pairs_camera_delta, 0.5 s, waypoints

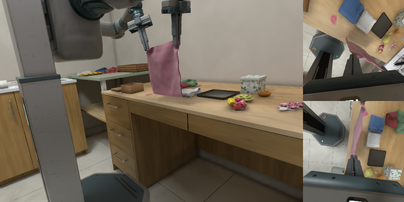R 111 -258 802, 5 92 38, 77 -28 58, 3. L -26 -286 974, 26 96 -12, 93 -28 -22, 3. Base. Camera 962, -9 -97 -23

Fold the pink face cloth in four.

R: position x=+0 y=+0 z=+0 rotation rx=+0.0 ry=-0.1 rz=+0.0 grip=+1 | L: position x=+0 y=+0 z=+0 rotation rx=+0.0 ry=-0.1 rz=+0.0 grip=+1
